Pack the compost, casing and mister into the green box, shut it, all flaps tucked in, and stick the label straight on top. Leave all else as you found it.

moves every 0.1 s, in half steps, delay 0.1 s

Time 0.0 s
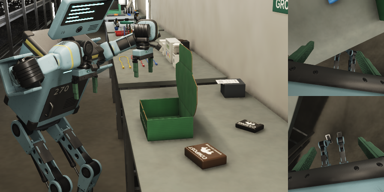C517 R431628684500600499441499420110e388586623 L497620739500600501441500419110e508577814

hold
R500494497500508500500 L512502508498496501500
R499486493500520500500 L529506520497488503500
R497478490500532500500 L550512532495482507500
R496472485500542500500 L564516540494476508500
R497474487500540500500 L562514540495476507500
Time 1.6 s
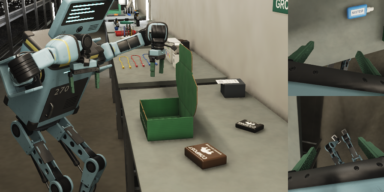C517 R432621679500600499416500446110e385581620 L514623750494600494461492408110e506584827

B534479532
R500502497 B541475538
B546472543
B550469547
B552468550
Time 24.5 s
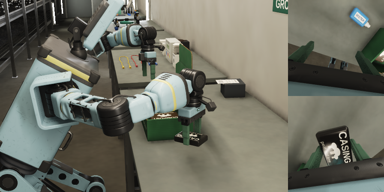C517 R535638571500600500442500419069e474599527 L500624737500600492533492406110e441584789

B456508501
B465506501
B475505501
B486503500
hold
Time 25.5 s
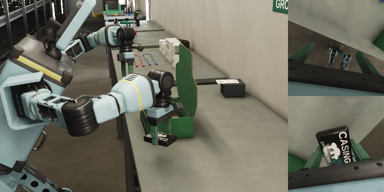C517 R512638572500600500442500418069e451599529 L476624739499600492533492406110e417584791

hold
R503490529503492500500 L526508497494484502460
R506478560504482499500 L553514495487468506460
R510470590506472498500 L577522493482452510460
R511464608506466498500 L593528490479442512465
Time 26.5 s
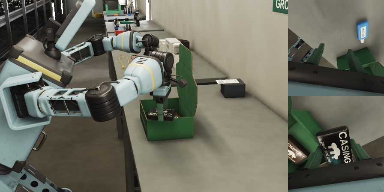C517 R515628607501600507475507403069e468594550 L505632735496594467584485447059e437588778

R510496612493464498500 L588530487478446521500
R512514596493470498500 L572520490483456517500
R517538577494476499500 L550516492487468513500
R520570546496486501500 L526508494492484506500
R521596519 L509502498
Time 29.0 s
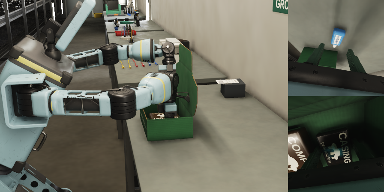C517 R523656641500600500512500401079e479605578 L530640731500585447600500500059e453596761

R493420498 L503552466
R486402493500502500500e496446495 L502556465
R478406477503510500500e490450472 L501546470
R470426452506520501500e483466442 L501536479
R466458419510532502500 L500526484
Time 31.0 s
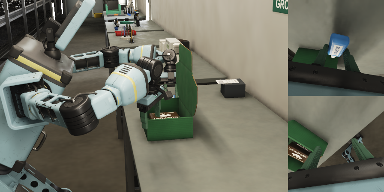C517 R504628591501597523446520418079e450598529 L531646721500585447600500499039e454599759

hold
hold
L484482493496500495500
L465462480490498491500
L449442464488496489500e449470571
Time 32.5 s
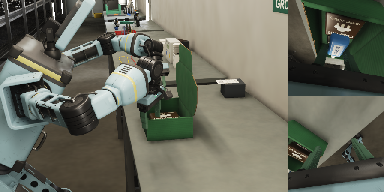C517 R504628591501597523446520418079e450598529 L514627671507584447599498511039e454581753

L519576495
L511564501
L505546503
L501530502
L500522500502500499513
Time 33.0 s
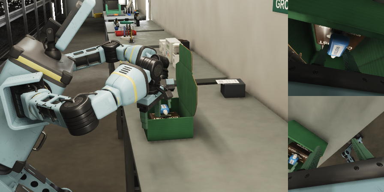C517 R504628591501597523446520418079e450598529 L519644667506585447599500512039e458590748

L501512502
L500504500
hold
hold
hold
R528486505504516505470 L500480500
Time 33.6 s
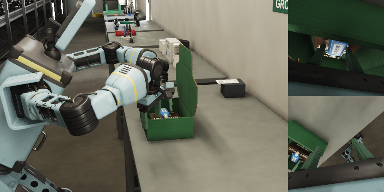C517 R504628591501597523446520418079e450598529 L519647667506585448599500512052e458592748

R559468508509534508500 L498458501
R584454513515550511500 L493434501498500501500
R599446516517562514500 L483420504496498501500
R603442521521566519500 L475418526479496499500
R597444523524562522500e548466570 L469432554463496499497e452506592
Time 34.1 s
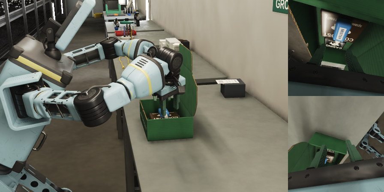C517 R524617594502594534416520449049e460595538 L516631668507583445599500512052e456586750

R584450526522556523500 L478446573460496499500e445528600
R571456529522550523500 L488454580465496498500e450538583
R557466528519542523500 L500460588473496499500
R543476527515534521500 L511460598486496499500
R525482521510520512500 L523456603499496498500
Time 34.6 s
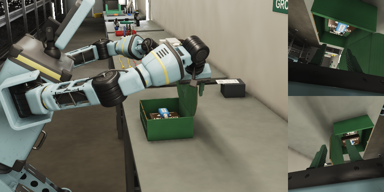C517 R543605601501586552400503496049e471586559 L513617690511563423599503517049e443592773

R509492511 L535456601509494498500
R503498500500502500500 L551458583517492499500e509460480
L567460559523490502500
L568466532521492503500
R500500500 L556480505514494501500
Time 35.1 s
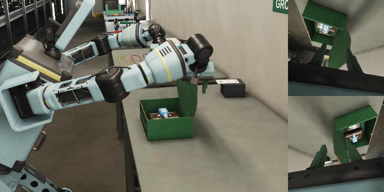C517 R545603603501584554400500502049e474585566 L526605712516571431597500523049e443585771

L535492495508496501500
L515498496
hold
hold
R498504501 L500502497
R496520511 L502516490
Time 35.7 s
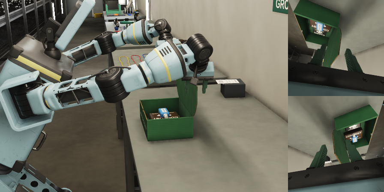C517 R545603603501584554400500502049e473585566 L532604712517575436597500525049e449582761

R495540522 L504534483
R497548528 L506540476
R499546530502500499478 L508534475500500500479
R499536524 L506526479
R498526517500500500460 L503518485500500500460
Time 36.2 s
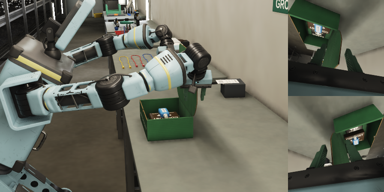C517 R545613609501584554400500502049e473591562 L533611707517575436597500525048e451585761

R498512510500500500460 L502510490500500500466
R500504503500500500460
hold
R500500500500500500462 L500500500
hold
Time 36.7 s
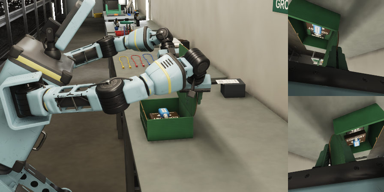C517 R544616611501584554400500502024e473593561 L534614705517575435597500525002e451587760

hold
hold
L500500500500496500500
R494500502500510500500 L496500498500488500500
R487500503500524500500 L491500495500476500500
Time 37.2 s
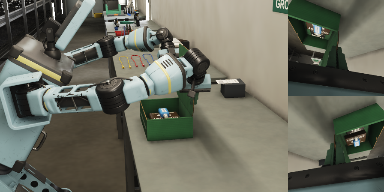C517 R545616611502584554400500503002e473593561 L534614705517575436597500526002e451586760

R481500505500536500500 L484500493500464500500
R477500506500542500500 L481500490500456500500e459470542
R476500509500546500500 L479500487500452500500e459456532
R476498512501548502500 L480498485500452500500
R477498514500548500500 L483498483501454502500
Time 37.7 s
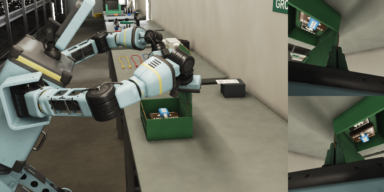C517 R540616612520584551407500536002e466594547 L529614703538574445582500557002e441580771

R479498515500546500500 L483498480501454502500
R480498517500546500500 L485498479501452502500e489454483
R480498519500548500500 L486500477501452502500e502470477
R483498520500546500500 L489500478501454502500e514486476
R485498523502546499500 L491500476500452500500e523494471
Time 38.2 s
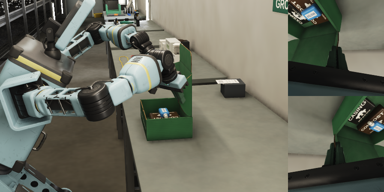C517 R534617616540584537432500574002e462592542 L525614698559574467549500587002e437569769

R486498524500546497500 L492500475500452500500e529500466
R486498524500546497500 L494500474500452500500e533496455
R486500524502546493500 L494502474499454496500e532492448
R486504524504544489500 L492506475499454490500e533502449
R483510520505540481500 L486512477500460482500e531506453
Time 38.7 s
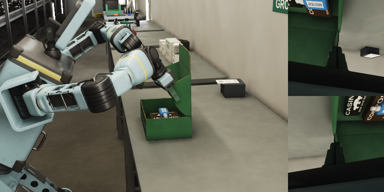C517 R530617622554583516472501596002e465587547 L522614691569572496506500600002e444567759

R478516518507534471500 L481520480500466472500e525502455
R476524509508518462500 L477526488501480463500e517504470
R474528503508504457500 L474532493504492458500
R476530496505494459500e486532467 L476532499508502460500
R479530494502488462500e484532469 L478532502511510463500
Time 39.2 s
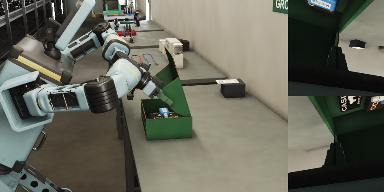C517 R525621625575566504496499600002e466590548 L518619687584553514481503598002e450568750

R483524496501488470500 L485524504513510471500
R487518497503490479500 L490518503509506480500
R493510501502492490500 L496510501507502489500
hold
R497502503503494500500
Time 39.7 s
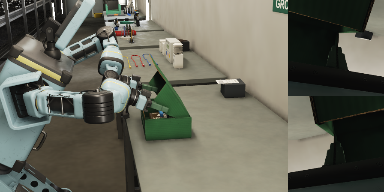C517 R521628623591541509490502599002e463596543 L512626688596526510489501599002e453574749

hold
hold
R500500500500500500500
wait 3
R500500500500500500500
hold
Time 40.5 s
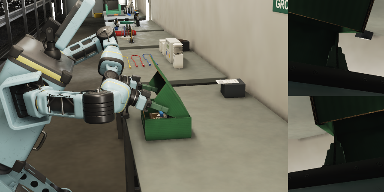C517 R521628623591541508490502600002e463596543 L512626688596526510489501599002e453574749

hold
hold
R500500500500500500514
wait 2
R487500497503496500500
R465502498503494500500
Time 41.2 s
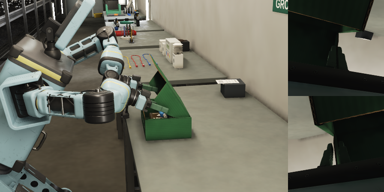C517 R521628623591541508491502600016e464596543 L512626688596526510490501599002e453574749

R445500491503500500500
R434498480500508500500e495496497
R449480467497512505500
R482452453489512512500
R511428447481502521500
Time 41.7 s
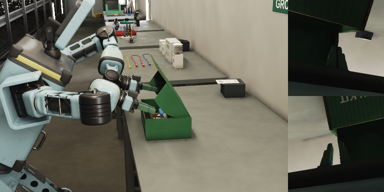C517 R508626619590542506493501600016e461595540 L513626688596527510490501599002e453573749

R523408450476488528540
R526398460476476530540
R528398469477470529540e463450484
R533400477476466528535
R538402486475462523500
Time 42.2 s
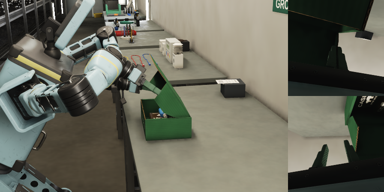C517 R512602607577564506478518596049e450582532 L513626688596527510489501599002e453574749

R545410510470456517500e533472543
R551418536465450511500
R549438566461448509500
R540458592458448506500
R527478610457448505500
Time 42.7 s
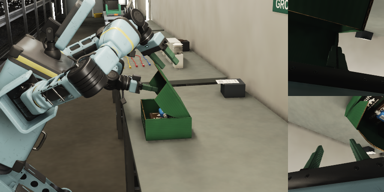C517 R524578613560579515437536569070e458571546 L513626688596527510489500599002e453574749

R516492619457450505500
R506500623457450505500
R495506622457452505500
R482514603464458504500
R467524579474468503500
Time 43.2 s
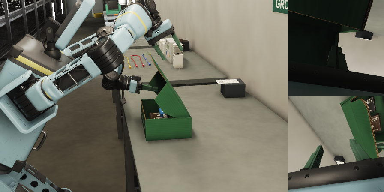C517 R528576645549587507413548514070e468562581 L513626688596527510490500599002e453574749

R456532541485482504500
R449538514494492508500e501502492
R453542497498498517500e500502482
R459550495499500524500e504508489
R467558498497500528500
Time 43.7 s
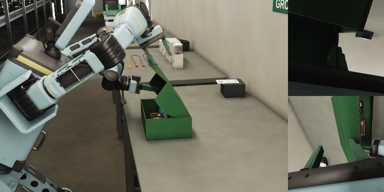C517 R517584656542591503409542493069e469562587 L512626688596525510490500599002e453574749

R477560501497500528500
R487562500497500528500
R496562498499500527500
R507562499497500528500
R516560500497500528495
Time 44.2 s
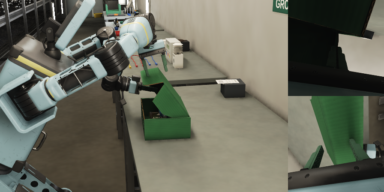C517 R512599656519598502402519492069e472569588 L512626687596525510490500599002e453574749

R520554502497500521500
R521544501499500511489
R518534500500502497500
R512532498500500487500
R509524498500500484500
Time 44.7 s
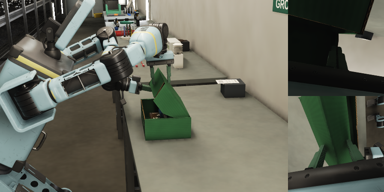C517 R517609657505600501400505493054e475575593 L512626688596526510490501599002e453574749

hold
hold
L503496500502498499514
hold
hold
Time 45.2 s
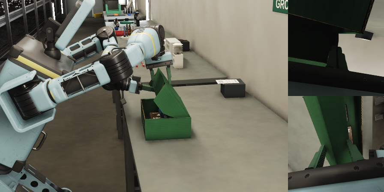C517 R518610656513599501401513493054e475575591 L512626688596527510490501599002e453574749

L500502500503500500500
hold
L487504497
L469508494
L451512497500498500500e505500491
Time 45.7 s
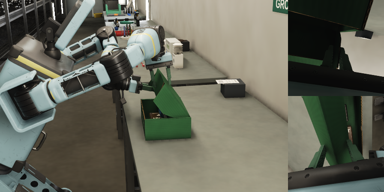C517 R517611656513599501401513493054e475575591 L512625688596526511489500599016e453574749

L436514504500496500500e505502491
R496514498499500493500 L446512529500490500500e499502506
R485526497500502482504 L470506564498482501500e487502529
R477536498503504472500 L506488586488476502500e470500561
R472540497503502469500 L539470590470474502540e454502582
